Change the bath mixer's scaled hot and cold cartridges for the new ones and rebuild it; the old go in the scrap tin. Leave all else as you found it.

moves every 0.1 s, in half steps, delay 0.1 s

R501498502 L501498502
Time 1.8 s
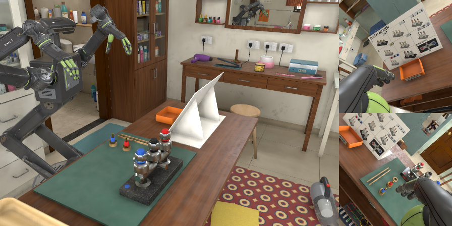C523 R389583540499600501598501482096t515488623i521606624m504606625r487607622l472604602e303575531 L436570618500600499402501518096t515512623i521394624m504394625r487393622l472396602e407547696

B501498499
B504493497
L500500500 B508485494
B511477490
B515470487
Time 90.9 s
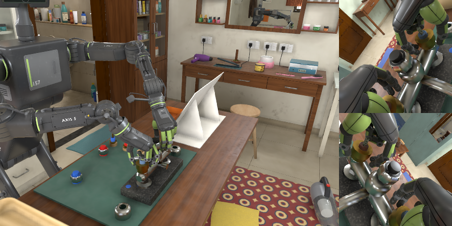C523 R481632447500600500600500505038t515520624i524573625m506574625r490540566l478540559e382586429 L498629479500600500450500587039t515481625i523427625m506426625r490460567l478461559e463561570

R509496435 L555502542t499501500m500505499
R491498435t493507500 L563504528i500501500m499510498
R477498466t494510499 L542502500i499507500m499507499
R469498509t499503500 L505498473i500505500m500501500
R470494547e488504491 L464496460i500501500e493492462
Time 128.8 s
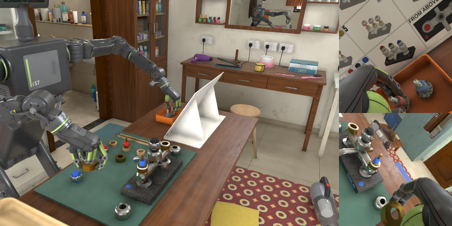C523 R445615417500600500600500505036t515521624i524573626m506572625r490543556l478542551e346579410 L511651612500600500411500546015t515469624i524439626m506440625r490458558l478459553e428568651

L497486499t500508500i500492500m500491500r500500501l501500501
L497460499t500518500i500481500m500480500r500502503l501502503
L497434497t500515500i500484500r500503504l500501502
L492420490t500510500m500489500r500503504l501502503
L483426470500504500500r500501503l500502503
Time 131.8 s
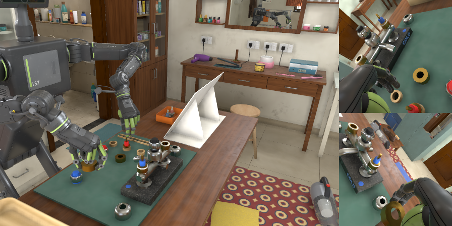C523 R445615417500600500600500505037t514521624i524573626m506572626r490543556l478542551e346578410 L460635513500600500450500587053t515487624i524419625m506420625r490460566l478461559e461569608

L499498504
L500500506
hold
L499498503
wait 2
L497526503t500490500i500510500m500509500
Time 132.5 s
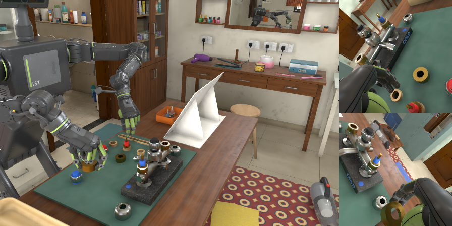C523 R445615417500600500600500505037t514521624i524573626m506572626r490543556l478542551e346578410 L460635514500600500450500587053t515487624i524419625m506420625r490460566l478461559e461569609

L494552506t500488500i500512500m500512500e501524496
L494562506t500488500i500512500m500512500
L497554503498500501500t500489500i500512500m500512500
L499532503t500490500i500505500m500505500
L499510503t500496500i500505500m500505500
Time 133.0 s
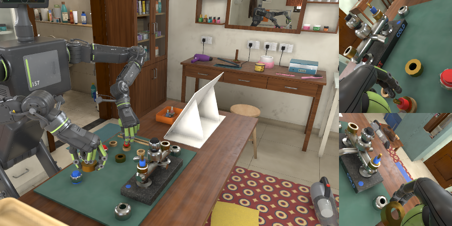C523 R445615417500600500600500505037t514521624i524573626m506572626r490543556l478542551e346578410 L459647515500600500450500587026t515474625i524433625m506433625r490460566l478461559e460575608

Lt500496500i500503500m500503500
Lt501497498i499504499m500503499
Lt502485495i499508497m500507497r500500498l501499498
Rt504522494 Lt502478492i498511496m499510495r500500497
L498492501t503475491i498513496m499512495l501499497
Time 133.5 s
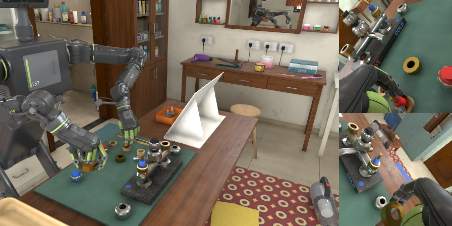C523 R445615417500600500600500505037t514521624i524573626m506572626r490543556l478542551e346578410 L459649515500600500451500587014t515468624i524439625m506439625r490460566l479461559e460576608

L498466501t503472488i497515494m499513494r500500497
Rt502523494i498487497 L502436499t503474489i497515495r500500497l500500498
L521424486t503477491i498514495m500511495l500500498
L542428468t502480492i498513496m500510496r500500497l500500498e511448473
Rt502524493m500489496 L561438452t502483494i499510497m500508497l500499498
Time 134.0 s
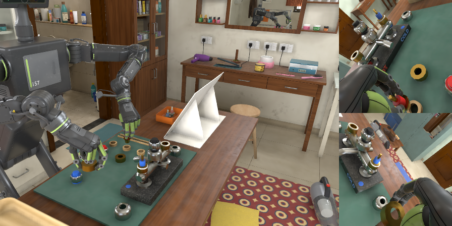C523 R445615417500600500600500505037t515521624i523573626m506572626r490543556l478542551e346578410 L461638513500600499450500587011t515466624i524439625m505440624r491460561l479460555e461570609

L573448442t501486495i498508497m500506497r500500497l500499498
L576452441t501490497i499507498m500505498l500499498
Rt502526492i499486496m500488496 L576452441t500493498i499506498m500504499r499499498l500499498
Ri499485496 L575452441
Rt501527492 L575452441
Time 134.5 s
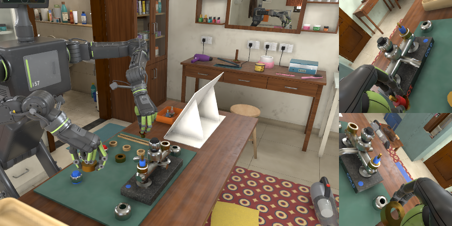C523 R445615417500600500600500505037t515521624i523573626m506572625r490543556l478542551e346578410 L481624498499600500450500587012t515467624i524439625m506440625r490459558l479459552e464561595

Rt502529491i498484496m500487495 L577452442t501493498i498505498m500503498r500499499e502488423
Rt502530491 L572460446e498494424
Rt503529491 L555490459499500498500i499504499r500499499e497510437
L532524476t502490497i499506498m500504498r500499499e497524456
L514522491t502485496i499508498m500506498e498518477
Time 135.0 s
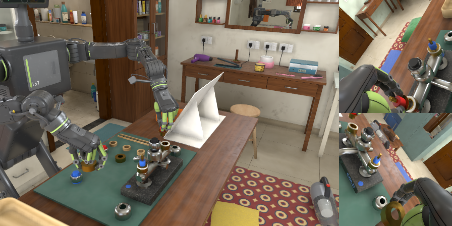C523 R445615417500600500600500505036t513521624i523573625m506572625r490543556l478542551e346578410 L500614483499600500451500587013t514468624i524440625m506440624r490458556l478458551e464560576

Rt503528492i499485497m500487496 Lt502485495e499508492
L499498504t502485495i498509497m500507498
Lt502487496
Rt503526493i498487497m500488496 Lt501490497i498507498m500505498
Rt503524494m500489497 L499502504496500501500t501491497i499506498
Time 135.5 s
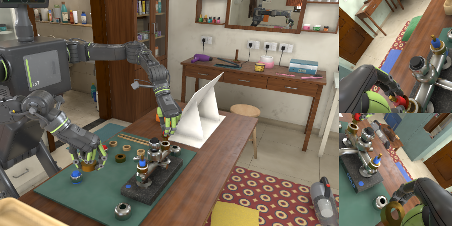C523 R444615417500600500600500505036t513521624i524573626m506572625r490543556l478542551e346578410 L502617481500600500450500587012t515467624i524440625m506440625r490458556l478458551e464562574

Rt503523494i498488497 L498506507494500502500t501492497m500504498
Rm500490497 L498512507494500500500t501492498i499505498m500503499
Rt503522494 L498514505
Rt503523494 L498518505498500501500t502488497i499506498m500504498
Rt503525493i498487497m499488496 L497518503t502487496i499507498m500505498
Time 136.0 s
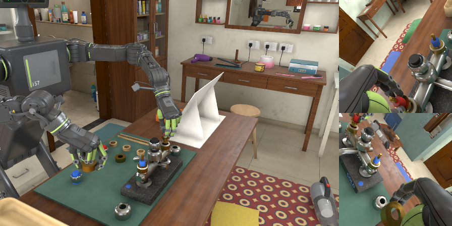C523 R445615417500600500600500505037t514521624i524573626m507572626r490543556l478542551e346578410 L502620481500600496451503587013t514468624i524440625m506440625r490458556l478458551e464564576

Rt503527493i498485497m499487496 L499510503
Rt503528492 Lt501489497
hold
Rt503527492 Lt501491497i499506498m500504498
hold
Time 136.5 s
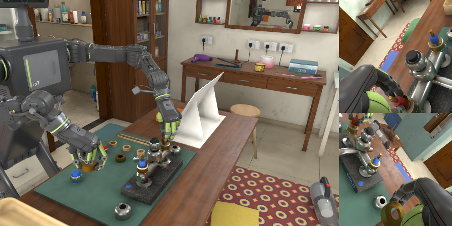C523 R445615417500600500600500505036t514521624i524573626m506572626r490543556l478542551e346578410 L502623482499600496450503587012t515467624i524440625m506440625r490458556l478458551e464566576

Rt503525493i498486497m500488496 Lt501492498
L499504503t501491498
L497518503t501489497i498506498
L497520503t502488497
L499510503t502489497
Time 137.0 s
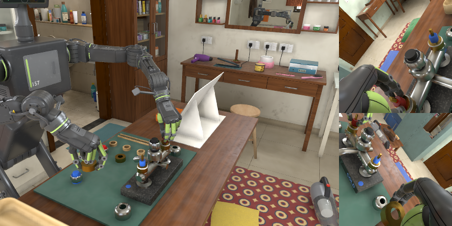C523 R445615417500600500600500505037t514521624i524573626m506572626r490543556l478542551e346578410 L502625482499600496450503587012t514468624i524440625m506440625r490458556l478458551e464567576

hold
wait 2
L499502504t501495498i500503499m500502499
L499500504t499500500i500500501m500500501
Lt500502500i500498500m500498500
L499496503t500504500i499496500m500496500
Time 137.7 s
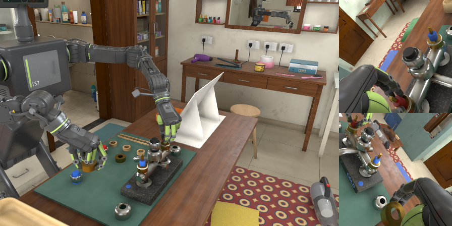C523 R445615417500600500600500505037t514521624i524573626m506572626r490543556l478542551e346578410 L502626481499600496451503587014t514469624i524439626m506440625r490458556l478458551e464568575

L497468503t500510500i500489499m500489500r500501502l500501501e502482499
L495436504t500522500i500477499m500478500r500503503l500502504e499464504
L478422510t500529500i500470500m500475501r500502506l500501503
L456428514502500499500m500477500r500501504l501501505
L427458522r500500503
